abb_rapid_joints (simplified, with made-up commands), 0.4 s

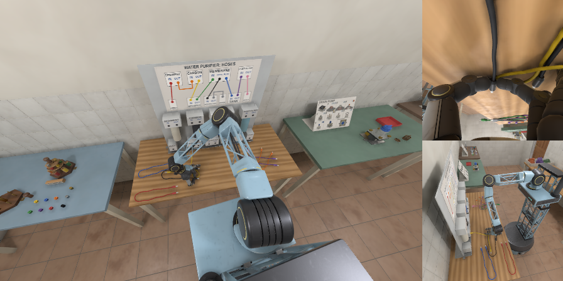R joints 10 88 47 104 -92 72 115, 536 174 805, -8 -41 -91, 93 -35 7, 9, tips 0 -16 156, 30 121 160, 0 17 159, -30 113 166. Torso joints 746. Base. Head -16 50. Camera 14 182 1893, 62 -18 -77, -28 -96 0
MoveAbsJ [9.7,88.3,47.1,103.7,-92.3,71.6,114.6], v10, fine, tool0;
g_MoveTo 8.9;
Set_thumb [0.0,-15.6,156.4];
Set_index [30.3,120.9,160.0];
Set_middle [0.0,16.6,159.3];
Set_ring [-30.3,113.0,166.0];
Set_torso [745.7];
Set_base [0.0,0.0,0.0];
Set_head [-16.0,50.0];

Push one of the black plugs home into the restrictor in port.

MoveAbsJ [9.7,87.9,48.4,103.4,-90.6,72.7,113.2], v50, fine, tool0;
g_MoveTo 0.0;
Set_thumb [0.0,-8.4,153.5];
Set_index [30.3,112.9,166.0];
Set_middle [0.0,3.6,153.3];
Set_ring [-30.3,111.3,167.9];
Set_torso [750.3];
Set_base [0.1,0.0,0.0];
